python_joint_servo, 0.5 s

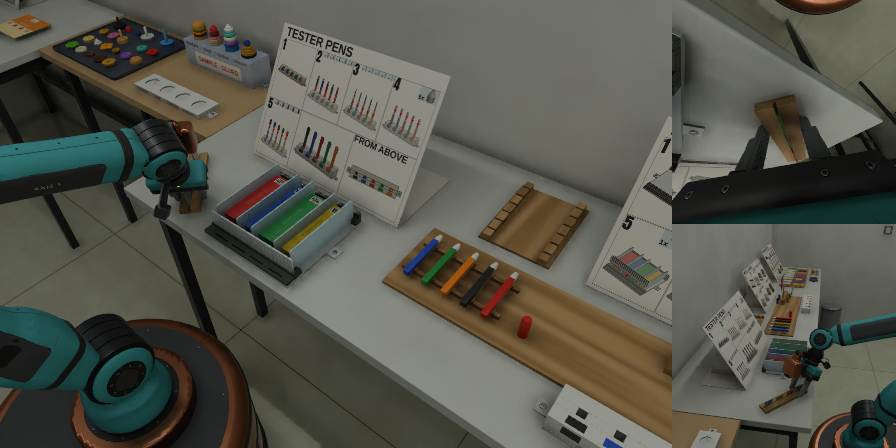R joints -14 -34 144 28 52 -62, 341 155 19, 24 44 -87, -88 47 0, 43. Base. Camera 155 -769 734, 37 63 -68, 84 -54 -5
arm.servo_j([-0.244, -0.597, 2.517, 0.488, 0.911, -1.075])
arm.gripper.move(0.043)
base.move(0.000, 0.000, 0.000)

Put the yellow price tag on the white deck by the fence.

arm.servo_j([-0.248, -0.604, 2.498, 0.477, 0.932, -1.055])
arm.gripper.move(0.057)
